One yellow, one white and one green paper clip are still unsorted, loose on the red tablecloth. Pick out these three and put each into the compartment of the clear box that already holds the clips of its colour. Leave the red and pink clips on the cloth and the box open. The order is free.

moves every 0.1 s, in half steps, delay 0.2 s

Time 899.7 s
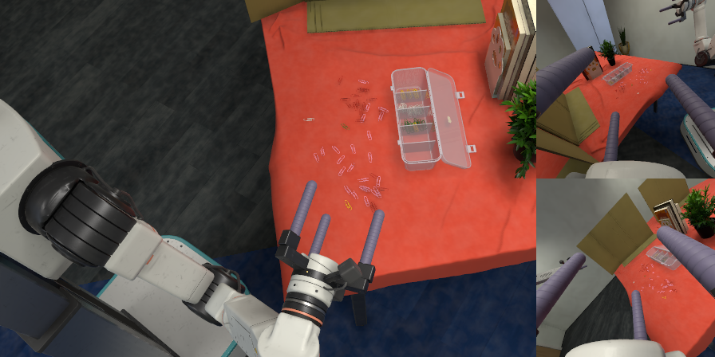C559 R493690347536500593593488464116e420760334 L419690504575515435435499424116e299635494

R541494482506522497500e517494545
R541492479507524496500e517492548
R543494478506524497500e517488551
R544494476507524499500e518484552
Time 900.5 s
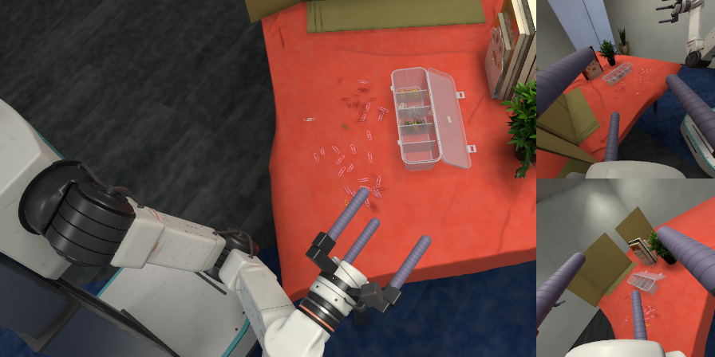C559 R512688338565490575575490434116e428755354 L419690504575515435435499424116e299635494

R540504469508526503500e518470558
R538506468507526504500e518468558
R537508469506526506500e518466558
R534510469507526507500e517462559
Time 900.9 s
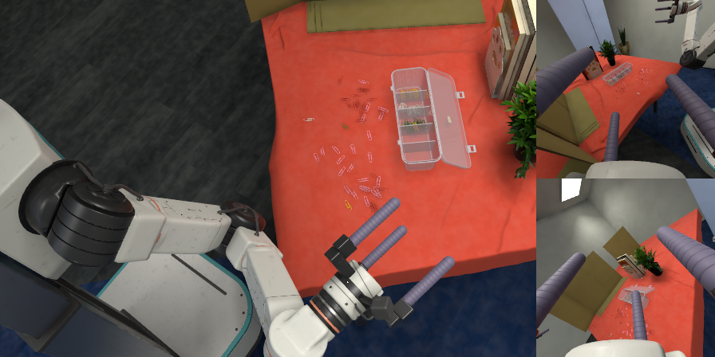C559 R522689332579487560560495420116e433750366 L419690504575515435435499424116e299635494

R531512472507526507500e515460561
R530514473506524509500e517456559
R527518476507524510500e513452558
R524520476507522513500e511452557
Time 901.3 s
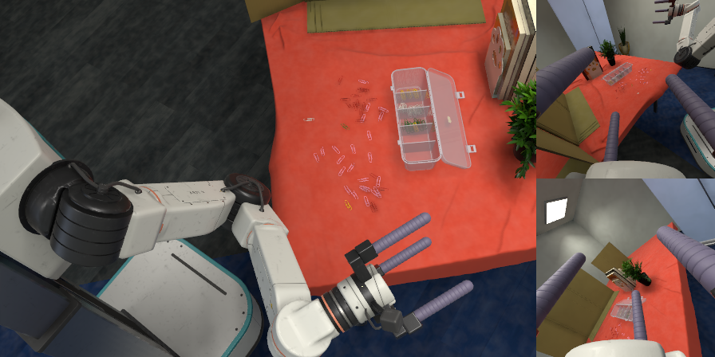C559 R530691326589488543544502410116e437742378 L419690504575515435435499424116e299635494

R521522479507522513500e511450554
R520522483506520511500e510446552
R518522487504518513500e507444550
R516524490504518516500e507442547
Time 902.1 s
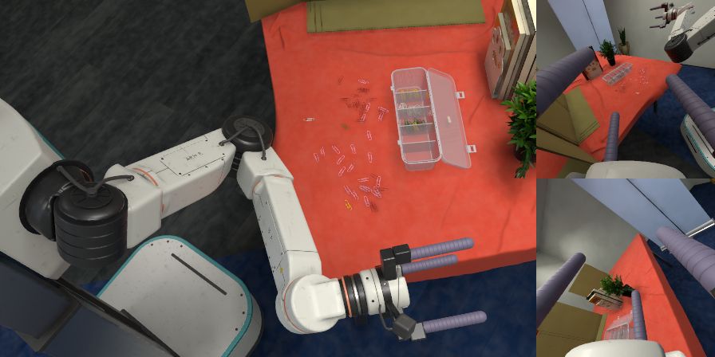C559 R540702319599503514514516402116e443720398 L419690504575515435435499424116e299635494

R504522504503510514500e498440535
R504520507501508516500e500440531
R503518508501508516500e497440528
R500518511503506514500e496442527
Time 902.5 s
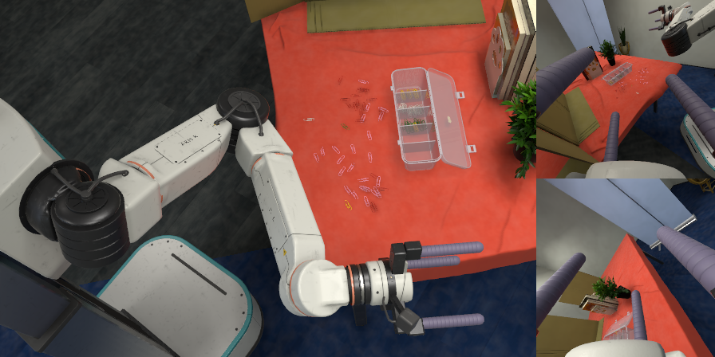C559 R541707319599514506504519402116e444707406 L419690504575515435435499424116e299635494

R499516513503506514500e496444521
R499514513500504514500e494444523
R497510514500504514500e491446520
R497510514501502513500e491454517
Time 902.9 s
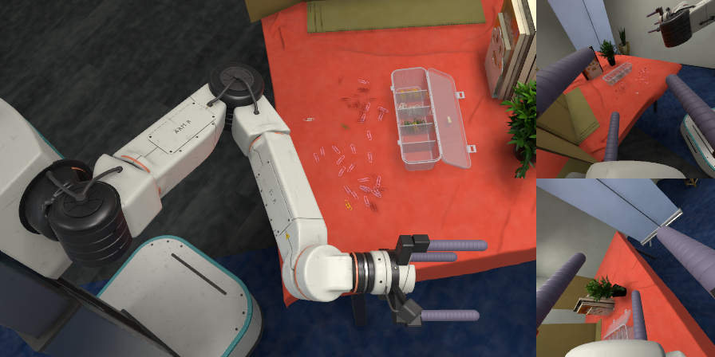C559 R542712322597524502496521402116e443695411 L419690504575515435435499424116e299635494

R497508514500502511500e491454514
R497508514499500510500e493454513
R497506514500500508500e493460510
R496504513500500508500e491466508
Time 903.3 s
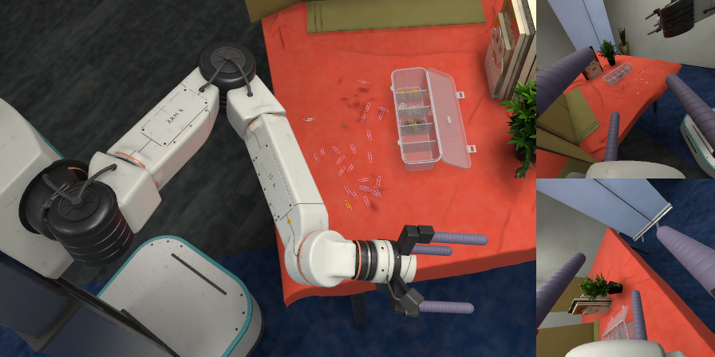C559 R542714326594533500493520402116e442685414 L419690504575515435435499424116e299635494

R494502511500500508500e490464510
R496502510500500508500e491466508
R497502508499500507500e493474504
R497500508500500506500e491478506
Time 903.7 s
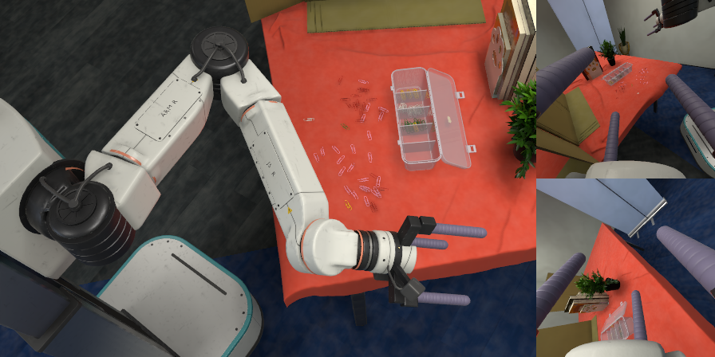C559 R541715329592539499491519402116e441677416 L419690504575515435435499424116e299635494

R496500507e491478506
R497500506500498503500
R497498503499498504500
R499498501
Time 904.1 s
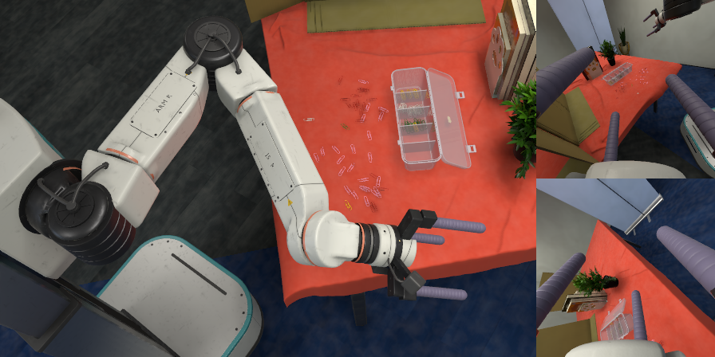C559 R540716331590543499491518402116e439671417 L419690504575515435435499424116e299635494

hold
R499500499
hold
hold
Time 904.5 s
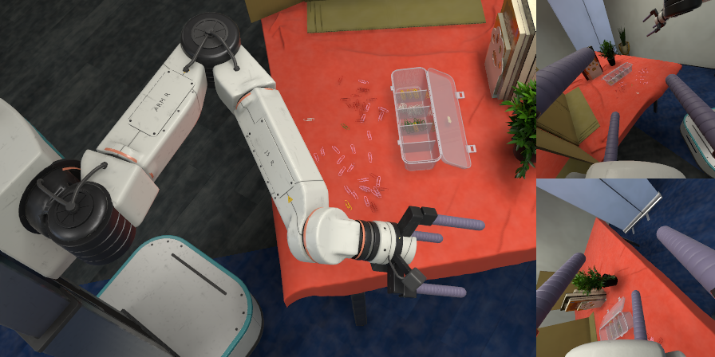C559 R540716332590545500491517402116e439670417 L419690504575515435435499424116e299635494

hold
hold
hold
R499496496
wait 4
R499502496500502500500e497488503
R499504493
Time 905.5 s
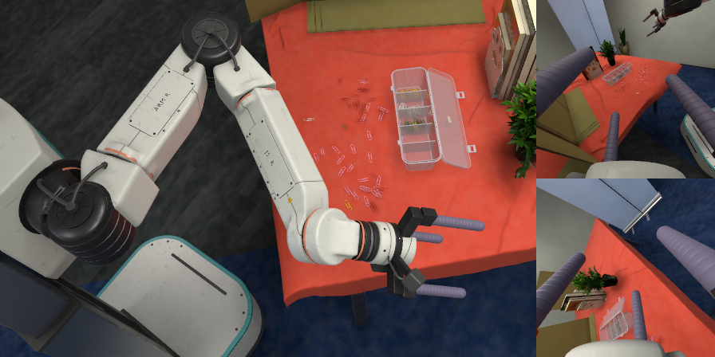C559 R540716332589545500491517402116e439670417 L419690504575515435435499424116e299635494

R499506490500504503500
R499512487500506503500e501484499
R500512486500508503500e503476497
R497514483500510503500e501472499
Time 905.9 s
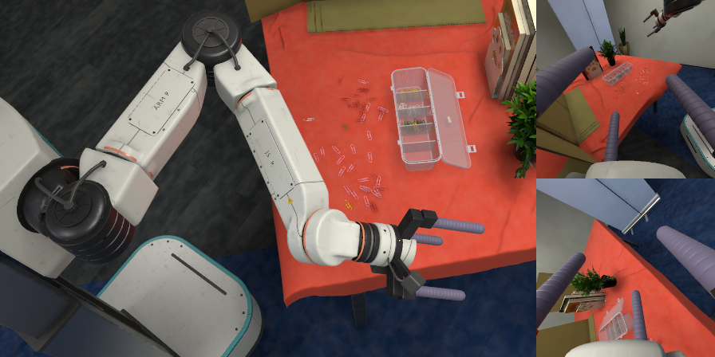C559 R540717331589545499490517402116e440669417 L419690504575515435435499424116e299634494

R497518483501512504500e504470493
R496524482500512506500e506470492
R494526483500512508500e506468492
R493526484501514507500e504462493
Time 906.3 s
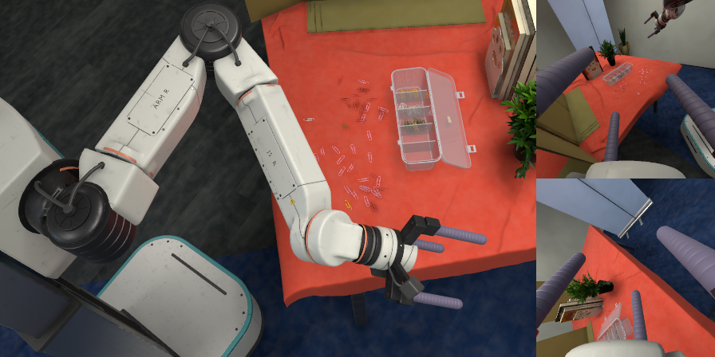C559 R540721328588547492482517403116e441663416 L419690504575515435435499424116e299635494

R492530486501516507500e504458490
R489534489501516510500e504456487
R486536491501516513500e506454483
R484536496503516514500e506450483
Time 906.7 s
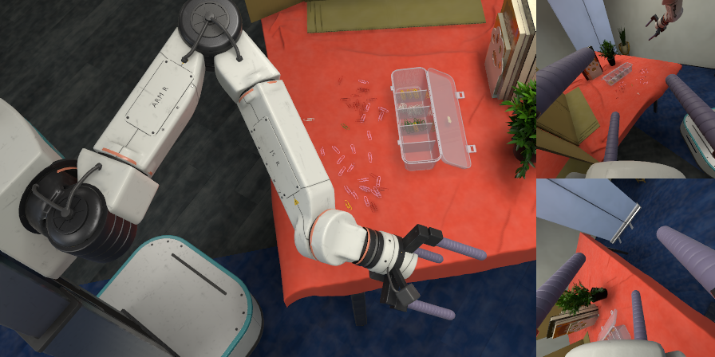C559 R539727324584552483471517406116e443655414 L419690504575515435435499424116e299635494

R483536503503516514500e503448483
R479538510503514514500e501450482
R476538515504514516500e501450479
R474536520504514518500e503444472
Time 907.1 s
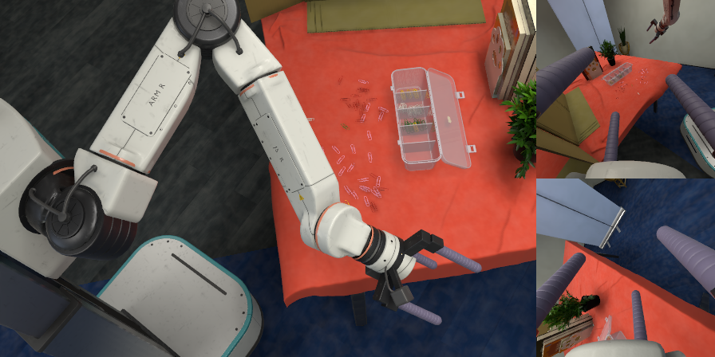C559 R536736324576560474458515410116e444644410 L419690504575515435435499424116e299635494

R473534527504512518500e503442469
R469532534506512520500e500444469
R467528541506510520500e499448470
R469524545506508520500e500448466
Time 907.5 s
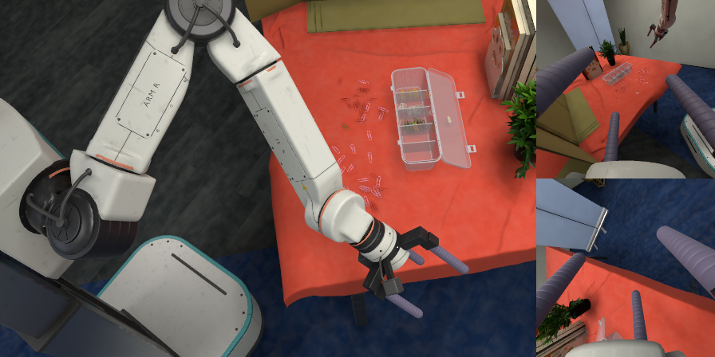C559 R530744329565569469448511415116e445633405 L419690504575515435435499424116e299635494

R467520549506508520500e500450463
R464514552506506520500
R463508556507504521500
R464504558508502520500
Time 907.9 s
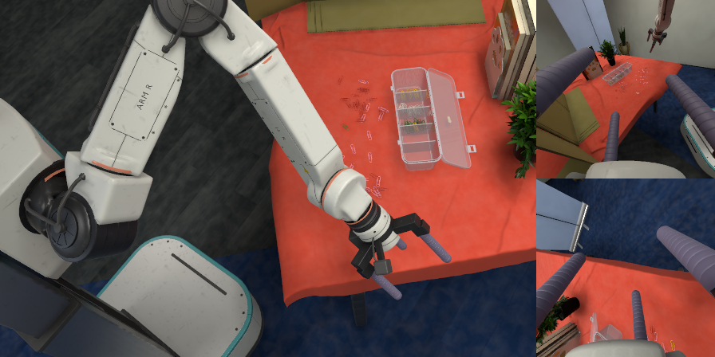C559 R523750339552579468440506420116e444622398 L419690504575515435435499424116e299635494

R466500556507502518500
R464496555504500518500
R467492555506500517500
R470488552506498517500
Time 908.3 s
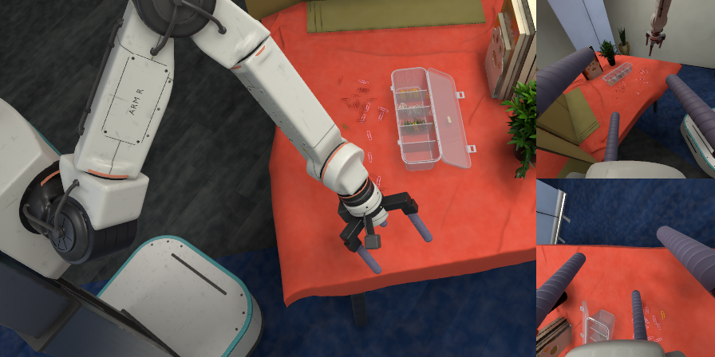C559 R516751352539587471438501421116e442612390 L419690504575515435435499424116e299635494

R470486547504498516500e497476475
R472486542504498513500
R474484540506496511500
R477484534504496510500
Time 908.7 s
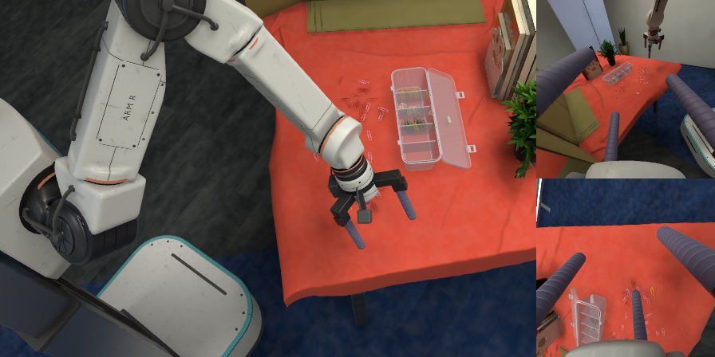C559 R509749364528592474439496421116e440605384 L419690504575515435435499424116e299635494

R480486528503498508500
R484488524503498508500
R487488518501498507500
R491492511501498504500
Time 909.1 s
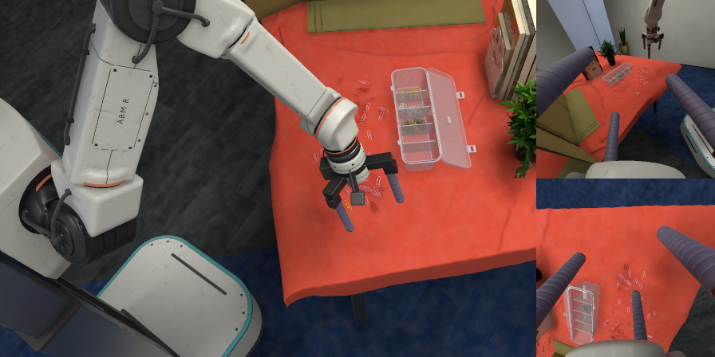C559 R504746371523594476441494419116e439601379 L419690504575515435435499424116e299635494

R493496507
hold
hold
R486514517507500507461
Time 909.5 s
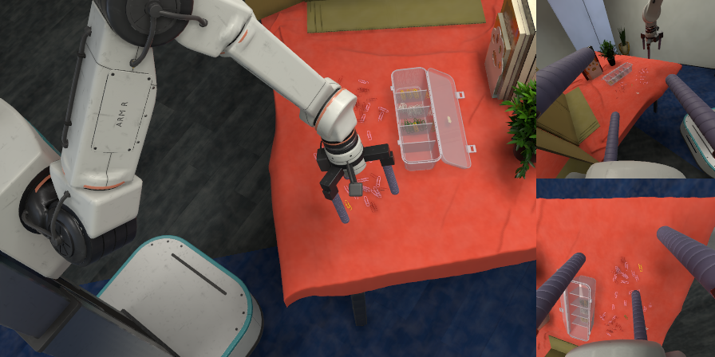C559 R502744375519596478443493418116e439600377 L419690504575515435435499424116e299635494

R472534537513500513460
R467552544518498518460
R469564542524498521460
R477560528521500518460
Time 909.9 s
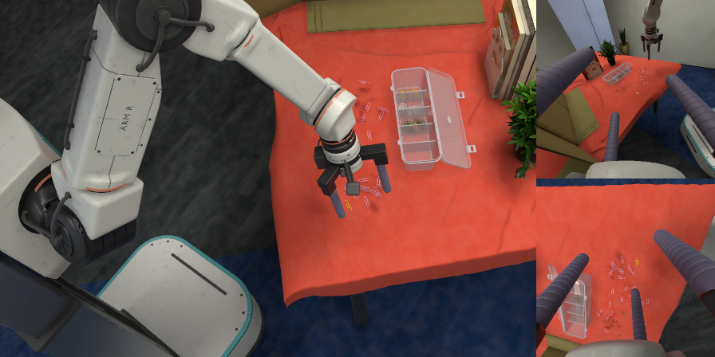C559 R498748380514597482443494418094e442601375 L418690504575515435435499424116e299635494

R489548514514500511460
R494526506508500506481
L496498499
hold
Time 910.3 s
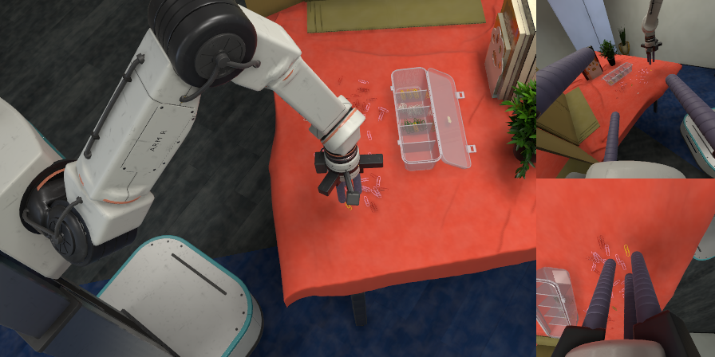C559 R494760386502600495444497417029e457608365 L419690504575515435435499424116e299635494

hold
R499520499
R499542499500498500500
R499548499
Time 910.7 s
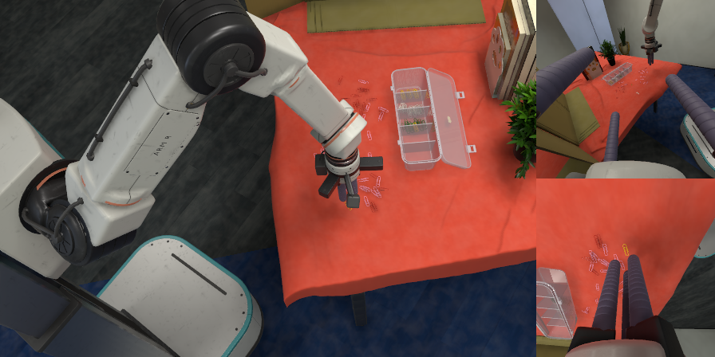C559 R493762387501600497444498417015e459609364 L418690504575515435435499424116e299635494

R500544500
R499536499501500499500
R499528499
R499520499
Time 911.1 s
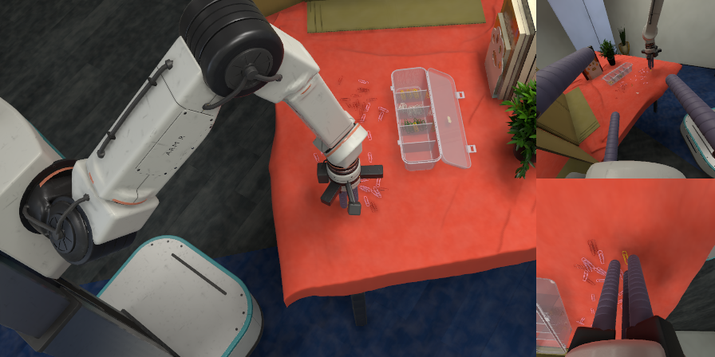C559 R494772387500600497445498416015e464616368 L419690504575515435435499424116e299635494

R499512499
R497504500
R496502501
R494502503
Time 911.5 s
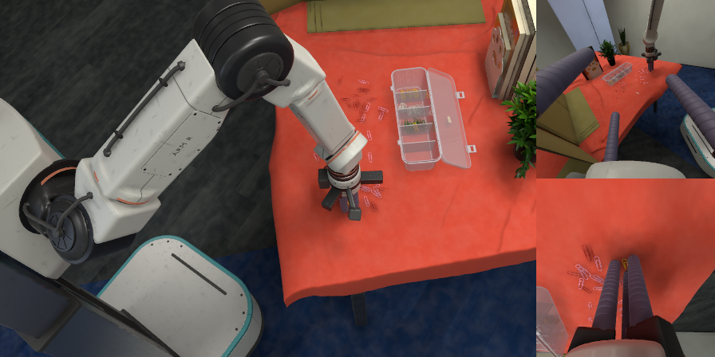C559 R494777387501600498445499416015e466620369 L419690504575515435435499424116e299635494

hold
hold
R499502499
hold
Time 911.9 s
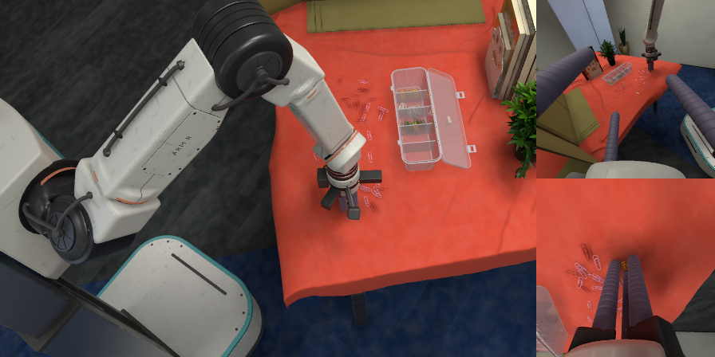C559 R493777388501600498445499416015e465620370 L419690504575515435435499424116e299635494

R499508499
R497512500
R497514500
R497514500
hold
